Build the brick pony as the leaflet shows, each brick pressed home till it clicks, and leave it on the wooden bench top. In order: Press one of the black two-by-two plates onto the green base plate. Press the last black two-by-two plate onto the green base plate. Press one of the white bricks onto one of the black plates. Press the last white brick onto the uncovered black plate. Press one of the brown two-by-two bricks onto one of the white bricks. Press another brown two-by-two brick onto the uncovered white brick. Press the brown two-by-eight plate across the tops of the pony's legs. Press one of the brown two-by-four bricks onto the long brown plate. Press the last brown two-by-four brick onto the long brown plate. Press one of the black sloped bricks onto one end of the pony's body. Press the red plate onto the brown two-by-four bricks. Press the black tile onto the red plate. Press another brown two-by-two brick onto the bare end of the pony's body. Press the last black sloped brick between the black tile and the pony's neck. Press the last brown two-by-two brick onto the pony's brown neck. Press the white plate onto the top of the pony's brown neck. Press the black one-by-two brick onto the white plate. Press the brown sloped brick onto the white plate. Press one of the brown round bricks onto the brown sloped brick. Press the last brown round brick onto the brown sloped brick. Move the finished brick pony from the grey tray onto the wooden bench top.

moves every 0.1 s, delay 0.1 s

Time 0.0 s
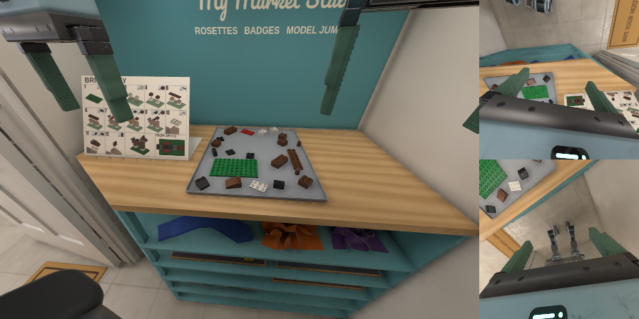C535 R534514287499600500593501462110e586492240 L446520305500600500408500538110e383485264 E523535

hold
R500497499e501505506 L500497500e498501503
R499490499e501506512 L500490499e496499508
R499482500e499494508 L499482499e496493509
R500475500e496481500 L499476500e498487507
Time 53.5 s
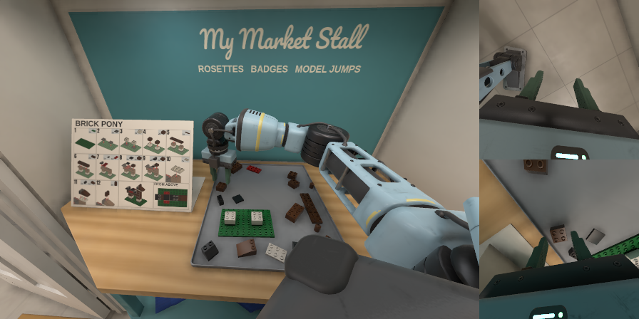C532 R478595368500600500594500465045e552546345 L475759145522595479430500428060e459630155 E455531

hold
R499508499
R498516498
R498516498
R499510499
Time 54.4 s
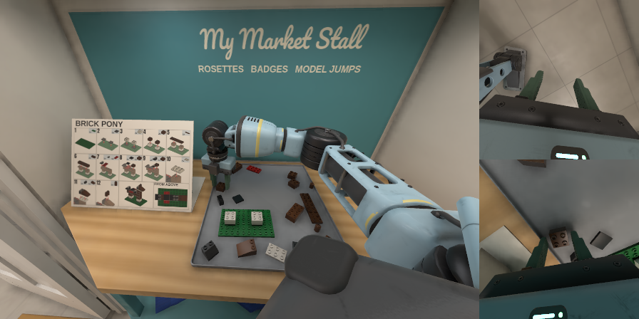C532 R478601368500600500594500465045e551549345 L475759145522595479430500428060e459630155 E455531

R500500500500500500460
R500500500500500500460
hold
hold
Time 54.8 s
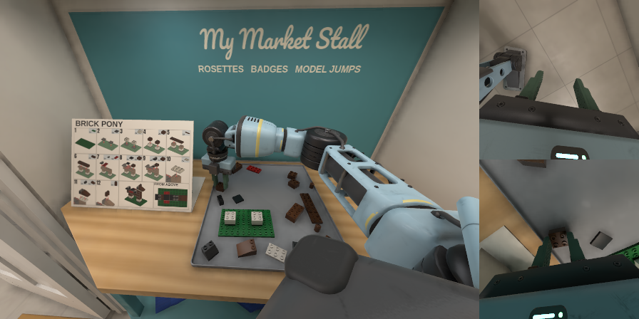C532 R478601368500600500594500465030e551549345 L475759145522595479430500428060e459630155 E455531

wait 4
R501488496500499500500
R503476489500497500500
R508472472500492500500
R514476453500488500500
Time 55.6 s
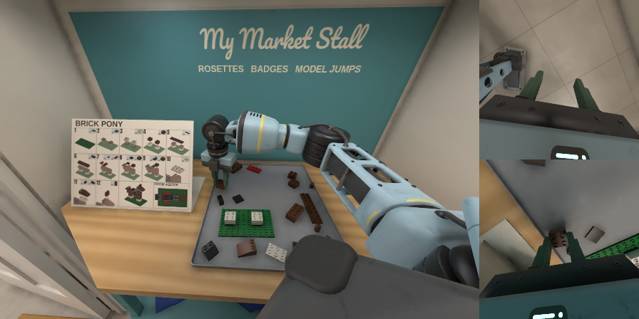C532 R479595364500600500595500468030e553547345 L475759145522595479430500428060e459630154 E455531

R517483441499486500500e525492498
R518491438499485500500e522494498
R516497445499486500500e516498498
R513501456499489500500e510500498
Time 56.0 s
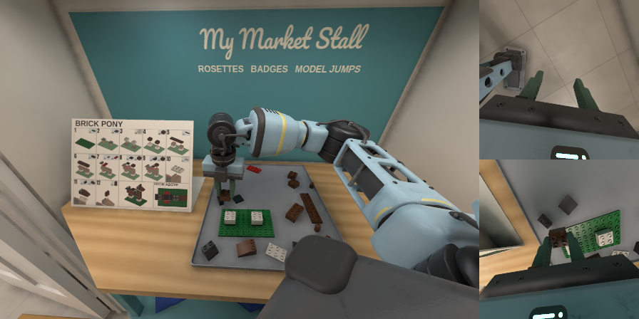C532 R486589340500600501599501489030e562544344 L475759145522595479430500429060e459630154 E455531

R508505472499493500500
R504508485499496500500
R501506494
hold
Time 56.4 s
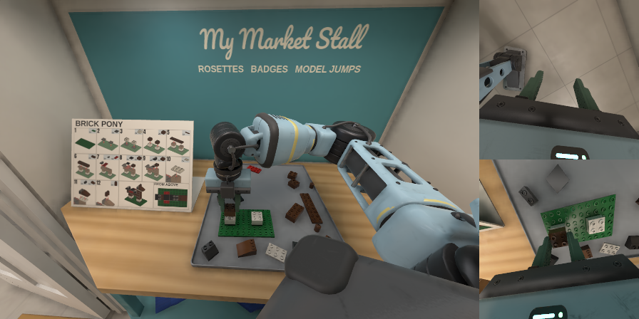C532 R490591329499600500600501498030e565544344 L475759145522595479430500428060e459630154 E455531

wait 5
R500502499
R500503499
R500504499
R500505500
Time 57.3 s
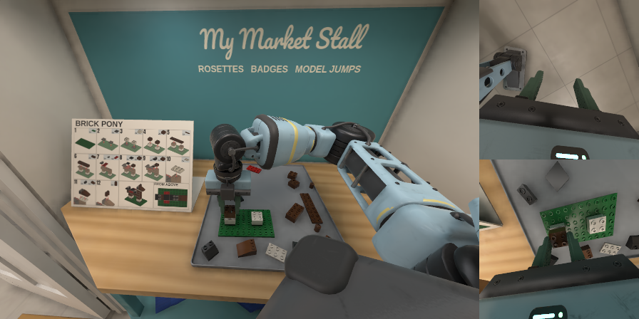C532 R489592329499600500600501498030e565545344 L475759145522595479430500428060e459630154 E455531

R500507500
R500508500
R501512500499500499500
R501513500
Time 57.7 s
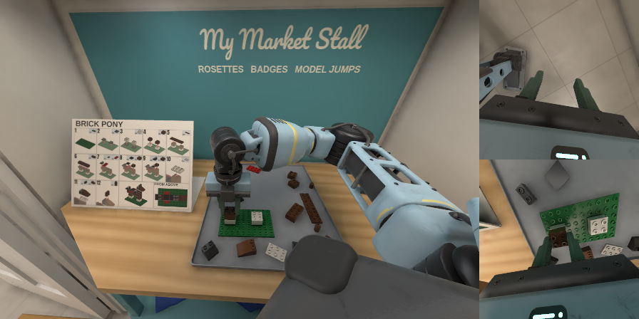C532 R489593329499600500600501498030e565546344 L475759145522595479430500429060e459630155 E455531

R502513500
hold
hold
R501507500
R500501500499500500512
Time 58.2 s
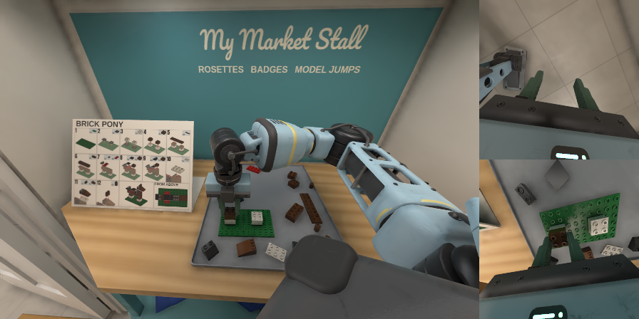C532 R489594329500600500600500498030e565546344 L475759145522595479430500428060e459630155 E455531

R500500500
hold
hold
hold
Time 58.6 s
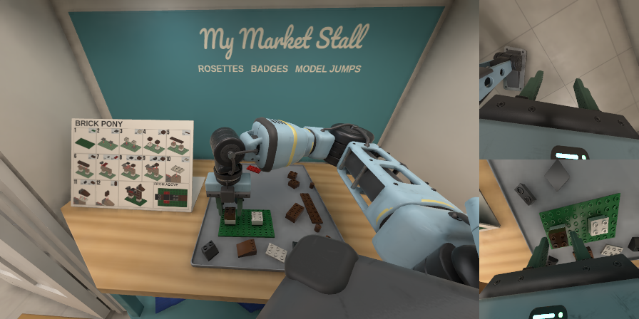C532 R489594329500600500600500498042e565546344 L475759145522595479430500428060e459630154 E455531

hold
R502490502
R506480506500502500500
R518478517501505500500
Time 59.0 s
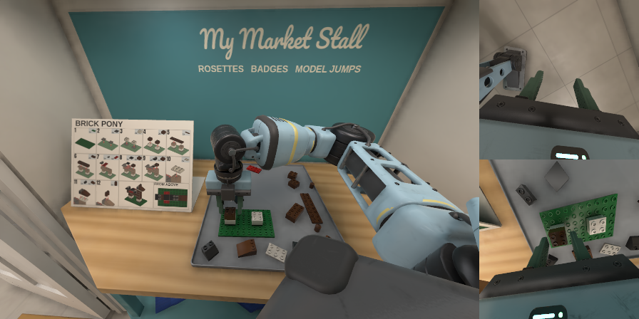C532 R490591329500600499600500498042e565545344 L475759145522595479430500428060e459630154 E455531

R531483528500508500503
R541492537500511500500
R546501541500512500500e543501485
R547506542500512499500
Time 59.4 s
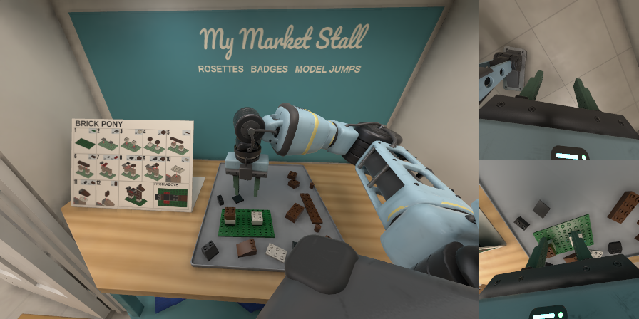C532 R504585342499600500599501485045e577544341 L475759145522595479430500429060e459630154 E455531

R548507543500512499500
R548508543500513499500
R548507543501513500500
R547507543501512500500
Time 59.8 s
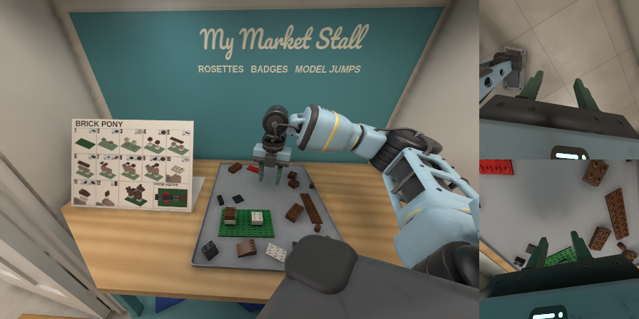C532 R524588361500600499594500467045e593546334 L475759145522595479430500428060e459630155 E455531

R547507542501512499500
R545507539500512499500
R540506536500511499500
R533507530501509499500
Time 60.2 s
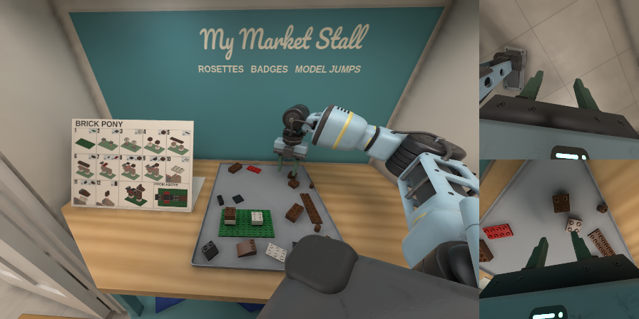C532 R544591379500600499587500450045e601547329 L475759145522595479430500428060e459630155 E455531

R524508523501506500500
R515509514501504500500
R507508506
R502505502
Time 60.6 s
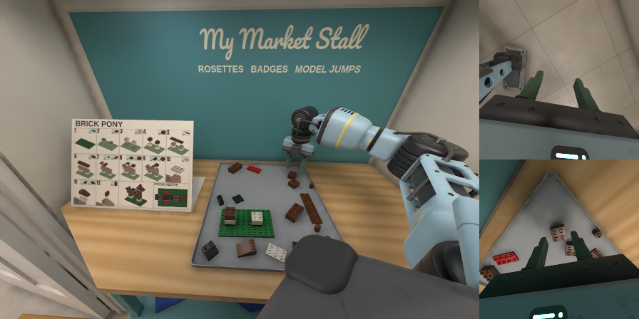C532 R553595387500600500582500443045e602548328 L475759145522595479430500428060e459630155 E455531

hold
hold
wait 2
R497510498
R495519497
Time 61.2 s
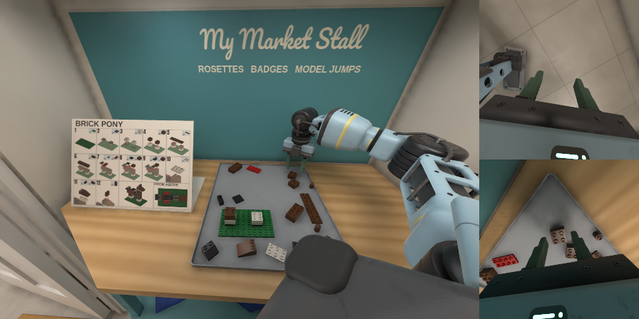C532 R553596388500600500582500443045e602548328 L475759145522595479430500428060e459630155 E455531

R497518498
R499512500
R500506500
R500502500
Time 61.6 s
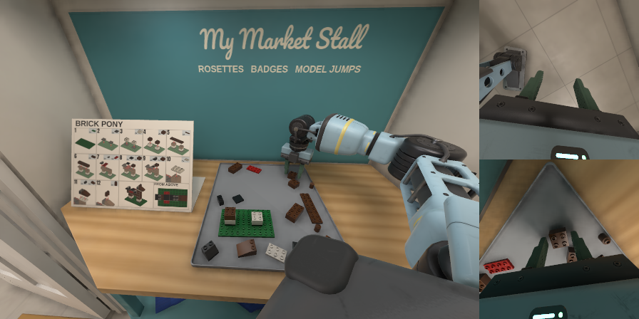C532 R552602387500600500582500443045e602549328 L475759145522595479430500428060e459630155 E455531

hold
R500500500500500500460
R500500500500500500460
R500500500500500500460
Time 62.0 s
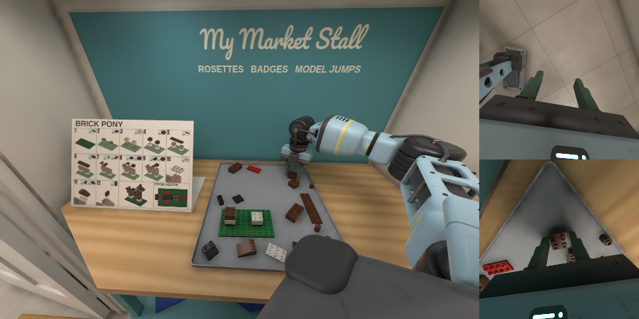C532 R552603387500600500582500443033e602549328 L475759145522595479430500428060e459630155 E455531

hold
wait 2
R499489499500499500500
R496478495500498500500
R487471484500495500500
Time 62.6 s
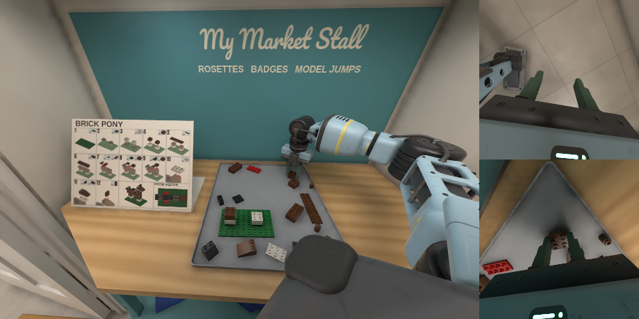C532 R551601387500600500583500444030e602548328 L475759145522595479430500428060e459630155 E455531

R478470472499492500500
R470477460499489500500
R464486452500486500500
R462494449500485500500
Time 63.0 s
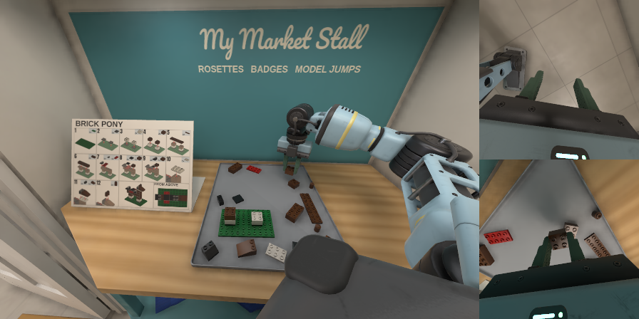C532 R543590375500600500588500453030e603547328 L475759145522595479430500428060e459630155 E455531

R460498448499485501500
R459499447499484501500e487497510
R460499447499484501500e482495512 Le499500498
R462499449499485501500e478495514
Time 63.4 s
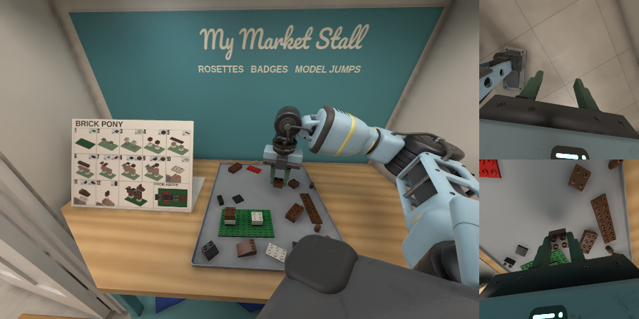C532 R527588353500600501597501475030e599547330 L475759145522595478430500428060e459630156 E455531

R465501453499487500500e474497515
R471505462499489500500e475498514
R478511472499492501500e480500510
R488512484499495501500
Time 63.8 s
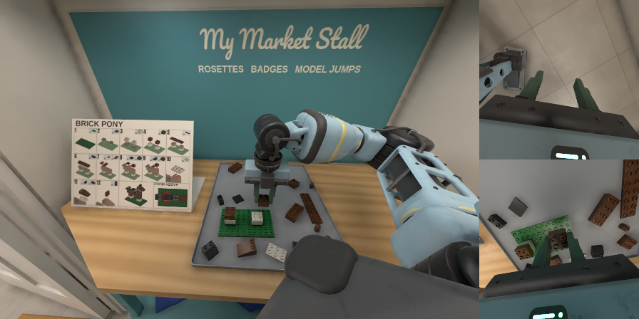C532 R513588333500600501600500494030e589545336 L475759145522595479430500428060e459630155 E455531

R495511493
hold
R500502500
hold
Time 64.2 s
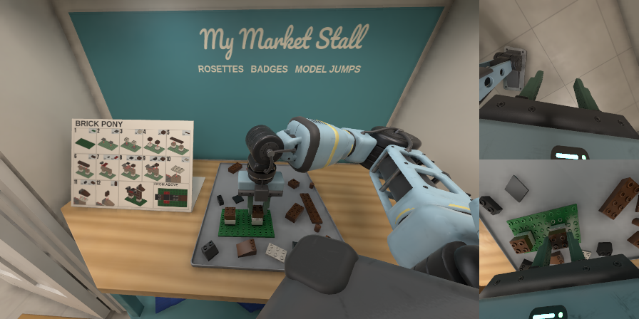C532 R509592329499600500600501498030e586546337 L475759145522595479430500428060e459630154 E455531

R500500500
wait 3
R500502500
R500503500
R500504500
R500505500
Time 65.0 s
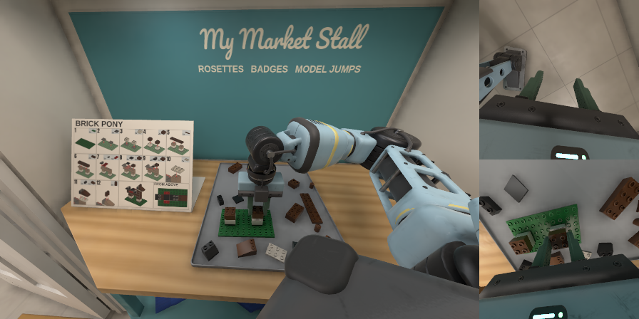C532 R509593329499600500600501498030e586546337 L475759145522595479430500428060e459630154 E455531

R500506500
R500508500
R501511500500500499500
R501512500499500499500
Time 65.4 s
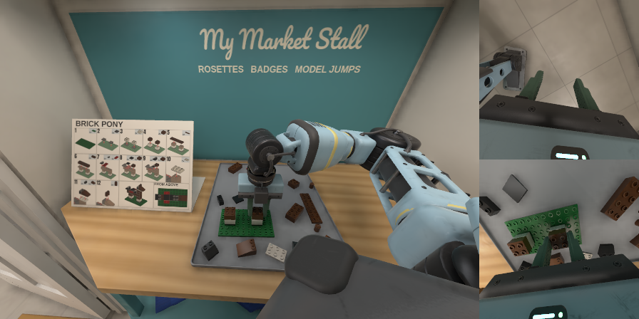C532 R509595329499600500600501498030e586547338 L475759145522595479430500429060e459630155 E455531

R501512500
hold
hold
R501506500
R500501500500500500512
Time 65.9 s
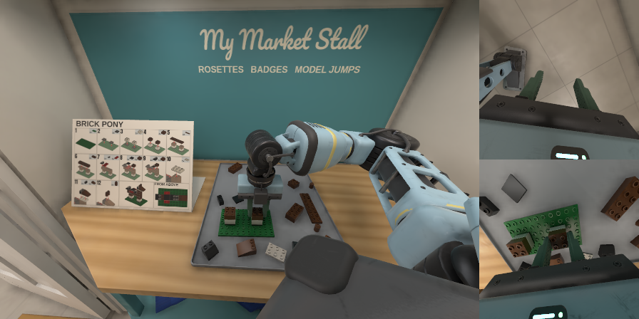C532 R509595329499600500600501498030e586547338 L475759145522595479430500428060e459630155 E455531

R500500500
hold
hold
hold
hold
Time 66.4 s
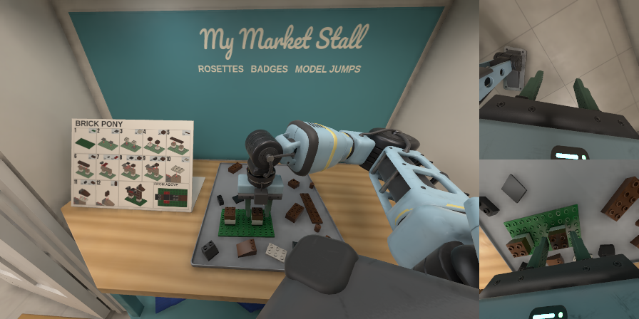C532 R509595329499600501600501498042e586547338 L475759145522595479430500428060e459630155 E455531

R500487500
R504476501
R521473507
R540478514
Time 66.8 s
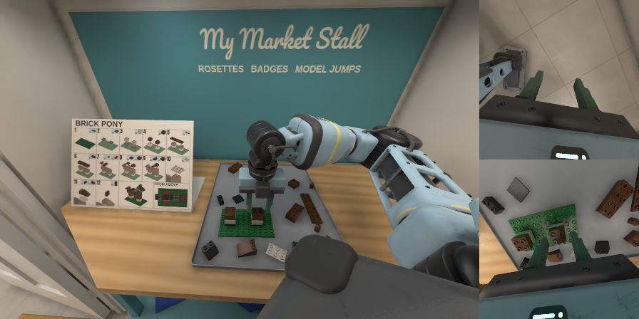C532 R511588329499600501600501499042e586545337 L475759145522595479430500428060e459630154 E455531

R555493518
R563508520
R565515521500500499500
R561516520e542508456
